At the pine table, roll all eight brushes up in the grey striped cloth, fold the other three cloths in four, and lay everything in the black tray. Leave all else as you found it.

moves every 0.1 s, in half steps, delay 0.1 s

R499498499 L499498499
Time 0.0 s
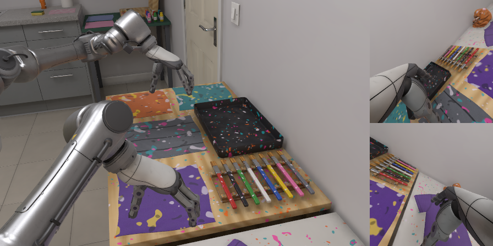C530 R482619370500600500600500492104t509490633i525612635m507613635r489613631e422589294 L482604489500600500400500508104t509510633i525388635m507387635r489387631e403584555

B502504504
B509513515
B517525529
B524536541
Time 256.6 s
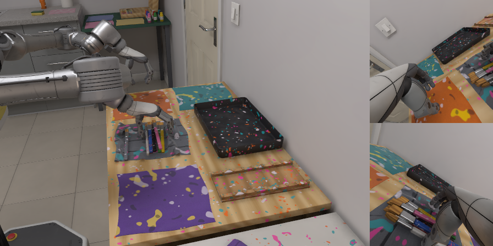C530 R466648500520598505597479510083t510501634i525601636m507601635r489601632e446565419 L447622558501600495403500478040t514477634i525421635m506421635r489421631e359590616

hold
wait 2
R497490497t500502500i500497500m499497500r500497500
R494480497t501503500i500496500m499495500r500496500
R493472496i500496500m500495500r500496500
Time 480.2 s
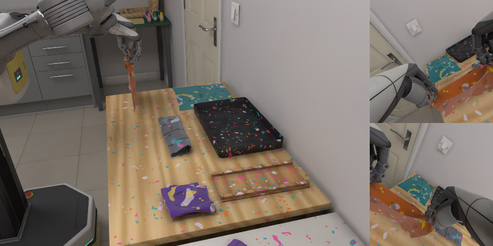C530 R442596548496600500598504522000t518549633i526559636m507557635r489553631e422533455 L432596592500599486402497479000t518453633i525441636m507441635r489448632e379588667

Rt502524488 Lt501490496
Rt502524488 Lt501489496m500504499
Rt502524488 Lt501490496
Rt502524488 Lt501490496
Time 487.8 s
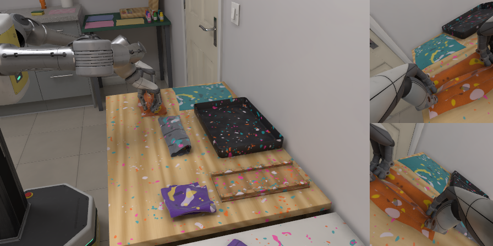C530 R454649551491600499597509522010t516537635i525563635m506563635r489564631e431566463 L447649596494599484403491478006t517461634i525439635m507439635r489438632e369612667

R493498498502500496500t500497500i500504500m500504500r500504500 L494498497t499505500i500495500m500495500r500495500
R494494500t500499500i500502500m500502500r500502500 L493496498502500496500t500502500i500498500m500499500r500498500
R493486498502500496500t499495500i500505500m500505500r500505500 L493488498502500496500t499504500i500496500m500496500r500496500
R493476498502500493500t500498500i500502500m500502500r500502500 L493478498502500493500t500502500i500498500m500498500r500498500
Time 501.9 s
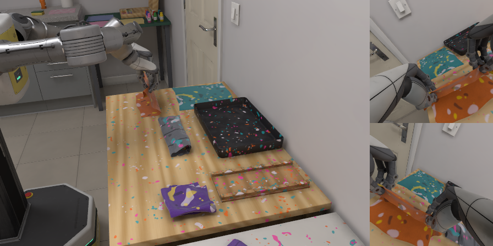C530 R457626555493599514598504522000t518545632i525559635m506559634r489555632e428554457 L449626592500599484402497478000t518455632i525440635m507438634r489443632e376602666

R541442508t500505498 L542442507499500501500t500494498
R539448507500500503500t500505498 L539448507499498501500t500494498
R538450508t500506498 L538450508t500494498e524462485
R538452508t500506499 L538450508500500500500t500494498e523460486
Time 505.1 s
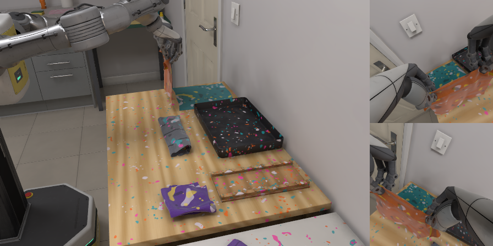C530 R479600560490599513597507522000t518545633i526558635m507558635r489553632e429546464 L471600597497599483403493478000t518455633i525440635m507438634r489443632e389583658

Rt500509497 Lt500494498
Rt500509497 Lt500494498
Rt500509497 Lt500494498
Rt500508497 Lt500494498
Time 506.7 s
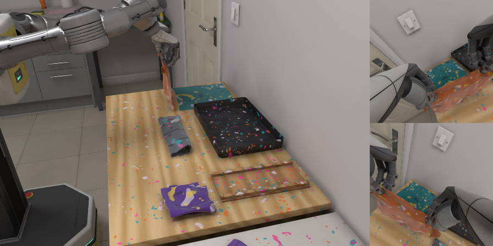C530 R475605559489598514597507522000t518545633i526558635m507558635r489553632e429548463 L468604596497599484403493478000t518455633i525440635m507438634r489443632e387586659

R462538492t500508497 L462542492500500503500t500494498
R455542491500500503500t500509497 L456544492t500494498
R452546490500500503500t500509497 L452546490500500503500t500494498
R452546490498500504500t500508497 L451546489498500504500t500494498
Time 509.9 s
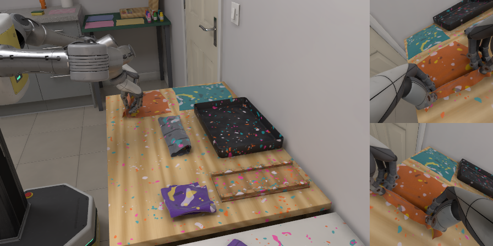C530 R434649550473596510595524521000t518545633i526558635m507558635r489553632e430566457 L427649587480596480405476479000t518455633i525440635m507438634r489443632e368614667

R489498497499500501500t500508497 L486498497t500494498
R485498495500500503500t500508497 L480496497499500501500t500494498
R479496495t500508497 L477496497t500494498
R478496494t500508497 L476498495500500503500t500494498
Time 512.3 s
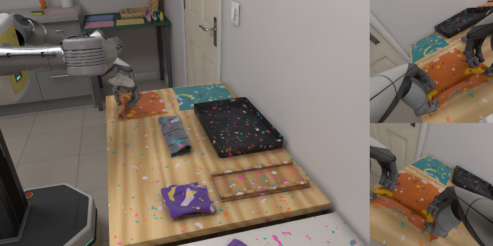C530 R431641549482598512596515522027t515529635i525572635m507572635r489572631e429562455 L423641586489598482403485479032t515473634i525425635m507425635r489424631e367613668

R534498509503500486500t500499500i500501500m500501500r500501500 L534498506502500484500t500502500i500498500m500498500r500498500
R537498506503500486500t499496500i500504500m500504500r500504500 L537500506502500484500t499504500i500496500m500496500r500496500
R532500505503500486500t500499500i500501500m500501500r500501500 L532500508503500486500t500502500i500498500m500498500r500498500
R525500503503500489500t499496500i500504500m500504500r500504500 L524498505502500490500t499504500i500496500m500496500r500496500
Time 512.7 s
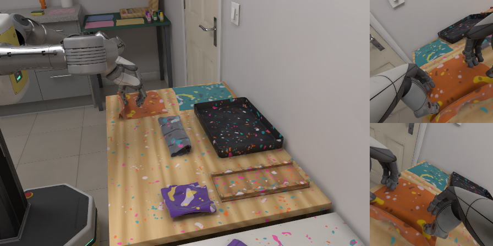C530 R439641551492599514597505522032t515527635i525575635m507575636r489576631e429561456 L431641587499599484402496479039t514477634i525422635m507421635r489421631e367613668

R514498503502500493500t499494500i500506500m500506500r500506500 L514498503502500493500
L506498500
R500498500
hold
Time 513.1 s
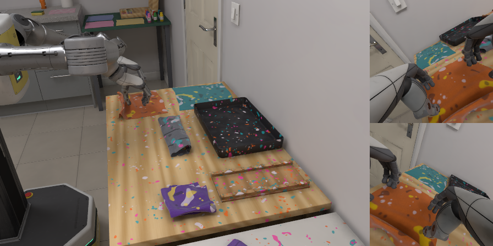C530 R442641551496599515598501522044t514521635i525581636m507581636r489581632e429562456 L434641588503599485402500479045t514480634i525418635m507418635r489418631e367613668

hold
R497504500500500497500 L494504497m500501500r500501500
R494508500 L492510497500498497500i500501500
R493516498502500496500 L489516497502498496500t500499500
R493520498500502494500i500499500m500499500r500499500 L486520497502500496500
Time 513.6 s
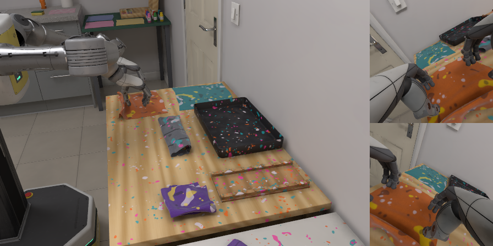C530 R442642551497599515598499522045t514520635i525581636m507581636r489582632e429563456 L433642588504599485402501478045t514480634i525418635m507419635r489418631e367615667

R493522498500502494500 L485522495502500496500
R494520500502500496500t500501500 L489522497
R499520499 L493520498500500497500
R499518499 L497518500
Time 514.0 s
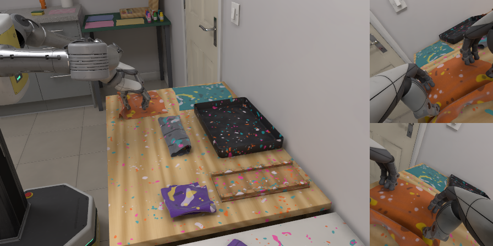C530 R441647551501599516598496521044t514520635i525580635m507581636r489581632e430566457 L431647587507599486403504478044t514479634i525419635m507419635r489418631e364618667

R499514499 L497512500
R497508500 L499508499
R497504500 L499504499
hold
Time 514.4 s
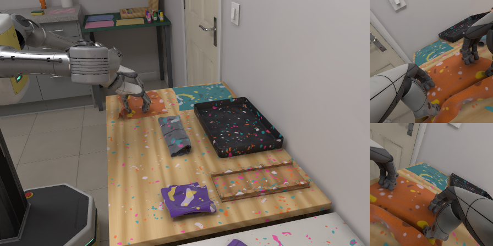C530 R441650551501599516598496522043t514521635i525580635m507581636r489581632e430569457 L431650587508599486403504478044t514479634i525419635m507419635r489418631e362620667

hold
hold
L497500500
R499500499 L497502500
R499502499 L499502499
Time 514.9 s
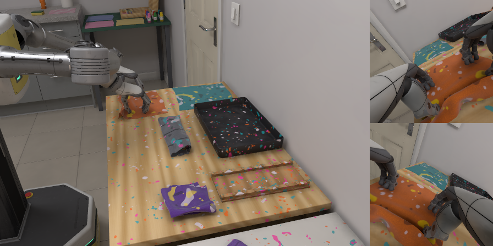C530 R441651551501599516598496522043t514521635i525580635m507581636r489581632e430569458 L431651587508599486403504478044t514479634i525419635m507419635r489418631e362621667

R499504501
L499502499
Rt500500499
Rt500499499
L500504500
R499502499
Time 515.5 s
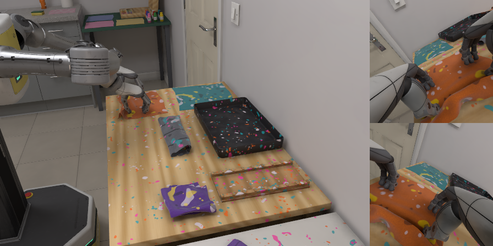C530 R441651551501599516598496522043t514521634i525580635m507581636r489581632e430569458 L431651587507599486402504478044t514479634i525419635m507419635r489418631e362621667

hold
R499504499t500502501i500498500m500498500r500498500 L499502499r500503500
Rt500504500i500497499m500498499r500495500 Lt500493499i500504499m500502499r500506500
Rt501511499i499493499m500496499r500494500 L499504499t501487498i500507499m500504499
R500504500t501514498i499492499m500495499r500494500 Lt501483497i499509499m500505499
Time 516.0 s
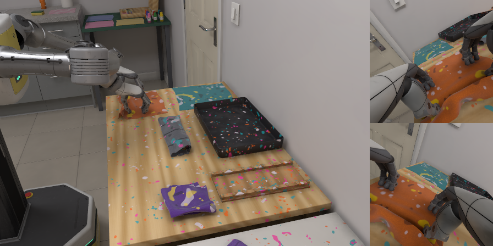C530 R441651551500599516598496522040t514522634i525578635m507579635r489578632e430569458 L431651587507599486402504478040t514477634i525421635m507420635r489422631e362621667

Rt500499501i500502501m500501501r500503500 Lt501488497m500504499r500503500
R499498499500500500500t499492502 L499498499t499496500m500504500r500504500
Rt498489502r500506500 Lt499499501i500502500r500504500
R497500500t498490501m500502500r500502500 Lt499499501i501502500m500503501r500504500
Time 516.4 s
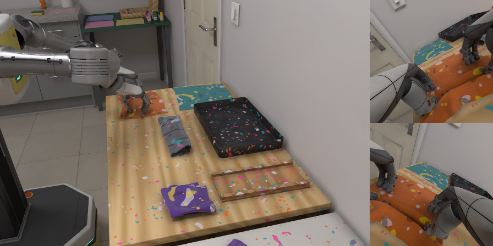C530 R441651551500599516598496522036t515526634i525578636m507578636r489579632e430569458 L431651587507599486403504478021t516464632i524429634m507425634r489427631e362621666

Lt499497500i501503500m500503500r500504500
Rt499494500r500499500 Lt499497499i500504500m500504500
Lt499497500m500504500r500503500
Rm500499500 Lt499501500i500501500r500503500
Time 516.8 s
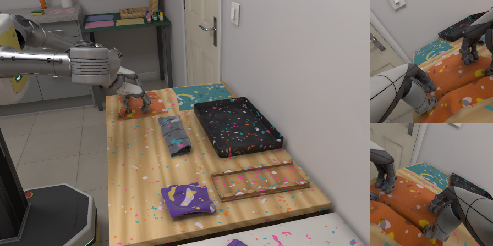C530 R441651551500599516598496522042t514521634i525579636m507579635r489580632e430569458 L431651587508599486403504478015t517462632i524433634m507429634r489431631e362621666

Lt499503501r500503500
Rt500498500 Lt499504501r500503500
Rt500499500 Lt499503501i500499501
Rt500498500i500499500r500499500 Lt499503501
Rt500501500 L500500500i500498501m500499501r500499500
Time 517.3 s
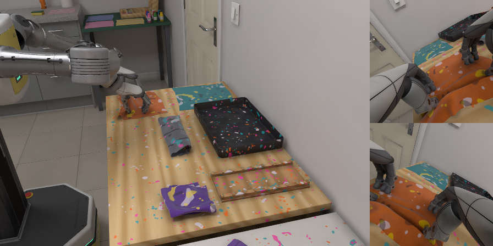C530 R441651551500599516598496522042t514520634i525579636m507578635r489579632e430569458 L431651587508599486403504478017t516465633i524432635m507431634r489435631e362621666

R499504499t500506499i500496499m500499499r500495500 L499502499t499504501i500497500m500498501r500496500
Rt500502500i500500499m500499500r500500499 Lt499505501i500496500m500497501r500493500
Rt500502500i500498500r500499500 L497504500t499506501r500493500
Rt500505500i500497500m500499500r500497500 Lt499506500m500497500
R500504500t500509498i500494499m500498499r500495500 Lt499507500m500497500
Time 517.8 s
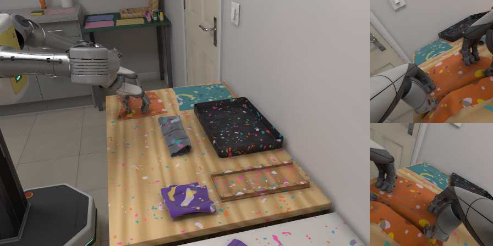C530 R441651551500599516598496522039t514522634i525577635m507578635r489577631e430569458 L431651587508599486403505478021t516466634i524428635m507430635r489429631e362621666

Rt500508499i500496499r500495500 Lt499507501m500497501
Rt500504500m500498500r500496500 Lr500501500
Rt500503500i500498500m500498500 Lt499502501i500501500m500499501r500503500
Rt500503500m500498500 Lt500494499i500504499m500501500r500505500
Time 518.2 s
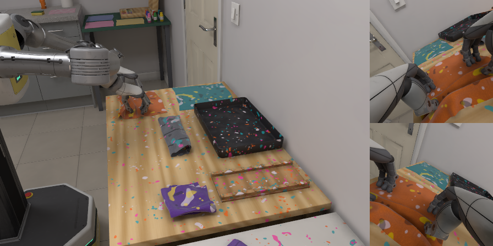C530 R441651551500599516598496522028t515529633i525572634m507576634r489572631e430570458 L431651587508599486403504478026t515470633i524428635m507428635r489427631e362621666

R499504499t500502500m500498500r500498500 Lt501488497i500507498m500503499
Rt499500500 Lt501488497i500507498m500504499r500503500
Rt499498501i500500501m500499501r500498500 L499504499t500493498r500502500
Rt499497501i500501501 Lt499499500i500501500r500502500
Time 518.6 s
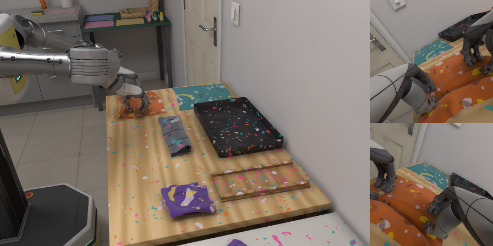C530 R441651551500599516598496522024t516531633i525570634m507574634r489569631e430570458 L431651587508599486403505478012t517460631i524434634m507430634r489432631e362621666

Rr500499500 Lt499503501i500499501r500502500
Ri500499500m500499500r500498500 L499504499t498505502i500498501m500500501r500502500
Ri500499500r500499500 Lt499504502r500502500
Ri500502500m500501501r500505500 Lm500500501r500502500
Rt500498501m500499501 Lt500498500i500502500m500501501r500502500
Rt499497501i500501500m500501501r500503500 Lt500498499r500502500
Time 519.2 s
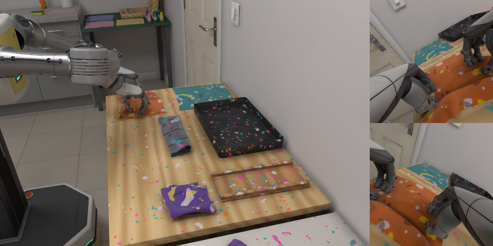C530 R441651551500599516598496522024t515531633i525570635m507573635r489568631e430570458 L431651587508599486403505478013t517462633i524434634m507432634r489435631e362621666

R497506500t500500501i500499500m500498500 Lt500493498i500505499m500503500
R497506500t500505499i500496499r500495500 Lt500493498r500502500
R497504500t501512497i499493498m500496499 Lt500496499
Rt501515496i499492498m500496499r500496500 Lt499499500m500501500r500502500
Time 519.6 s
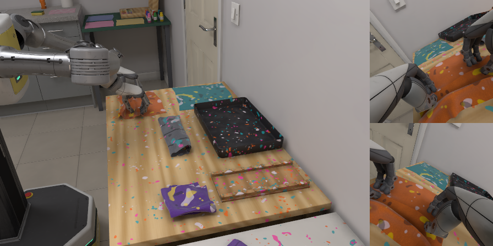C530 R441651551500599516598496522023t515532634i525570635m507571635r489570631e430570458 L431651587508599486403505478004t518457631i524438634m507434634r489436631e362621666

Rt501516495i499491498m500495499 Lt499499500i500501500m500501500
Rt500511496r500498500 Lt499499500r500502500
Rt499506498i500496499m500497499r500497500 Lt499499500
R499504499t498500501i500499500m500498500 Lt499501501m500501501
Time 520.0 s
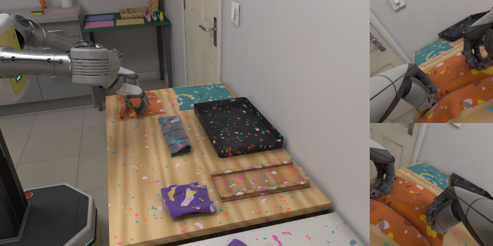C530 R441651551501599516598496522000t519548629i524561633m507566634r489566631e430570458 L431651587508599486403505478001t518455631i524439633m507436634r489437631e362621666

Rt498496502i500500501m500500501r500498500 Lt499502501i500499501r500502500
Rt498494502i500501501r500498500 L496506498t499503501
Rt498494502r500497501 Lt499504501i500499501r500502500
R497504500t498494502i501502501 L496504498t499504501i500499501
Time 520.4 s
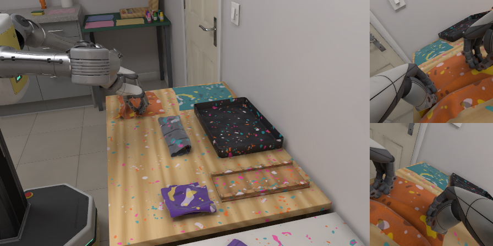C530 R441651551501599516597496522004t518543631i524562634m507565634r489562631e430570458 L431651587508599486403505478004t517458632i525438634m507437634r489439631e362621666

R497506500t499496502i501502501r500499500 Lt499502501
Rt499494502i501504501m500502501r500504500
R496504498r500504500 Lt500495499i500503499m500501500r500501500
Rt500501500i500499500m500501501r500500501 Lt500493498i499505498m500502500
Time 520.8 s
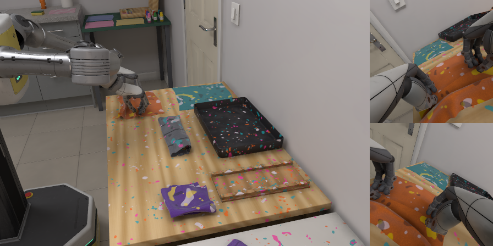C530 R441651551501599516597496522009t517540633i525565635m507565634r489563631e430570458 L431651587508599486403505478006t517459633i525438635m507437634r489440631e362621666

Rt500507498i499494498m500499500 Lt500494498
R499506499t501511497i499492498m500498500 Lt500497499r500501500
Rt501516494i499491497m500496499r500498500 Lt500494498i500504499m500502500
R496504498t501513495i499493498m500496499 Lt500493498m500503500
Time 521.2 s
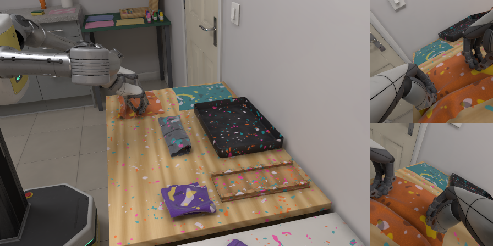C530 R441651551501599516597495522000t518547631i524559633m507564634r489561631e430570458 L431651587508599486403505478000t518455632i524441634m507438634r489441631e362621666

R496504498t500511495i499493497m500496499r500498500 Lt501487495i499507498m499504499r500501500
Rt500510496 Lt501487495i499508497m499505499r500502500
Rt500510496i499491497 Lt500488495
R497506500t500510496m500499500r500499501 L497502500t500488495i498509497m500505499
Rt500510496 L497504500t500488495r500501500
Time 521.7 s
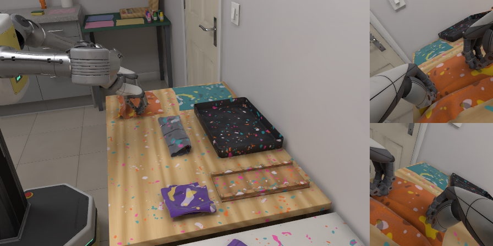C530 R441652551501599516597496522000t519550630i525559634m507560633r489559631e430570458 L431651587508599486403505478000t519451631i525442634m506440634r489443631e362621666

Rt500511496i498491497m499498500r500499501 Lt500488495i498510496r500501500
Rt500511496i498490497 Lt500488495m500504499r500502500
R497504497t500511495 Lt500488495i499511496
Rt500512495i498489496m500498500r500499501 Lt500488495
Rt500512495 Lt501487495i498511496
Rt500512495 Lt501487494m500504498
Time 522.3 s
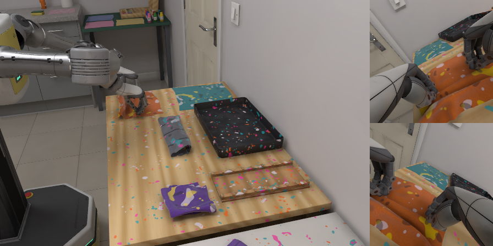C530 R441651551501599516597496522000t519550631i525559635m506558633r489556631e430570458 L431651587508599486403505478000t519450631i525442635m506442634r489445631e362621666

Rt501513494i498488495m500498499r499499500 Lt501487494
Rt501513494 Lt501487494m500505498r500501500
R497502500t500510495i498490496r500500501 L497500500t500490496i498510496m500504499r499500500
R496496498t499502499i498495498m500501501r500503501 L499496501t499498499i498505498m500501500r500497500
R497492497t498491502i499502500m501505502r500507501 L501492501t498509502i500497500m500496501r500492500
R497488497t498490503i499502501m501504502r500506500 L501488501t498509503m500497501r500494500
R497488500t498489503i500505501m500506502r500507500 L500488500t498511502i500496500m500494501r500494500
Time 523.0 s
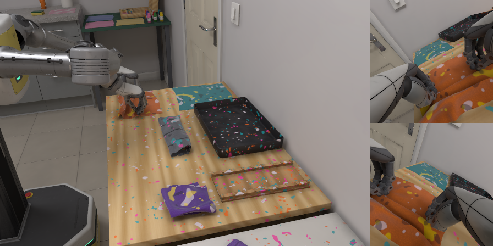C530 R441651551500599516598496522000t518548632i525559635m506558634r489558631e430569458 L431651587508599486403504478000t518452632i525441635m506443634r489443631e362621667

Ri500505501m500504501r500505500 Lt499508501i500495500m500495500r500495500
R497498500i500504500
Rt500498500
hold
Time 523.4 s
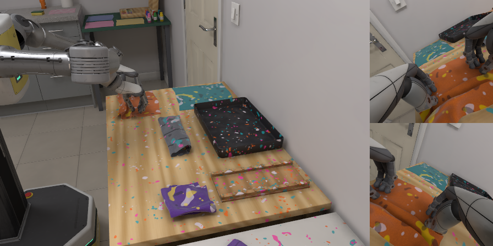C530 R441649551500599516598496522011t516537635i525564636m506564636r489565631e430568457 L431649588508599486403504478011t516463634i525436635m506436635r489435631e363620667

Rt500501500i500499500m500499500r500499500 Lt500501500i500499500m500499500r500499500
R497498497t500497500i500502500m500503500r500502500 L497498500t500502500i500498500m500497500r500498500
R496498498t500499500i500499500m500500499r500499500 Lm500498500
R496498498t499497500i500503500m500503500r500503500 L497498500t499504500i500496500m500496500r500496500
Ri500501500m500501500r500501500 L496498498t500502500i500499500m500499500r500498500
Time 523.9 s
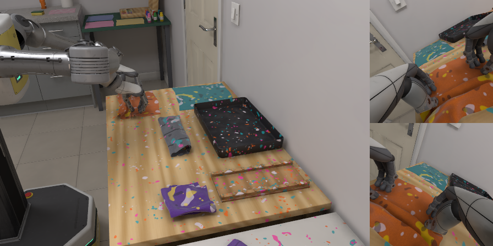C530 R440649551500599516598496522014t516536635i525566635m507566635r489566631e430568457 L431649588508599486403504478015t516465634i525434635m506433635r489433631e363620667

R496498498501500499500t500497500i500503500m500503500r500504500 Lt499504500i500496500m500496500r500496500
Ri500503500 L496500498t500501500i500499500m500499500r500499500
Rt500497500m500503500 L496500498t499504500i500495500m500496500r500496500
Ri500502500r500501500 L496498498t500501500i500499500m500499500r500499500
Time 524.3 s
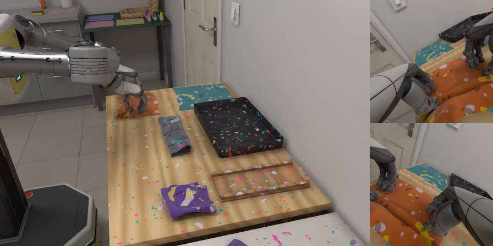C530 R440649551501599517598496522018t516533635i525568635m507568635r489569631e430569457 L431649588508599486403504478022t515469634i525430635m506430635r489429631e363620667

R496500498t500497500i500502500m500503500r500502500 L496498498t499504500i500496500m500496500r500496500
Ri500502500 L496498498t500501500i500499500m500498500r500499500
Rt500497500i500502500m500502500r500503500 Lt499504500i500496500m500496500r500496500
Rt499495500i500505500m500505500r500506500 Lt499506500i500495500m500495500r500495500
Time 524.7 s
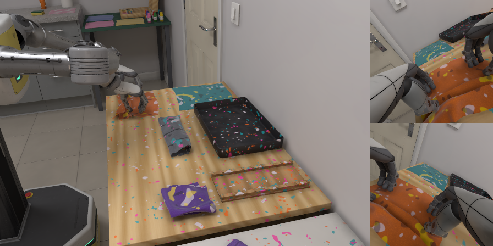C530 R440650551501599517598495522024t515531634i525571635m507571635r489571631e430569457 L430649587508599486403504478028t515471634i525427635m506427635r489426631e362620667

Rt499493500i500507500m500507500r500508500 L497498500r500495500
Rr500506500
hold
hold
